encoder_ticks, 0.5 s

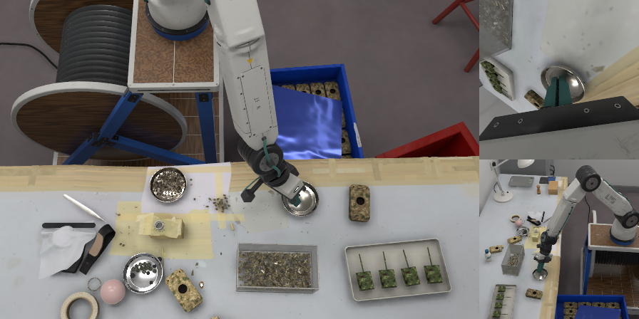R joints 67 37 117 -94 -18 -14, 531 -563 24, 43 -25 -87, -60 64 -48, 3. Camera 363 -889 1136, 3 37 -93, 100 -3 2
2814,2473,3378,973,1848,1884,3

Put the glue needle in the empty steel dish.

2814,2475,3377,977,1848,1879,14
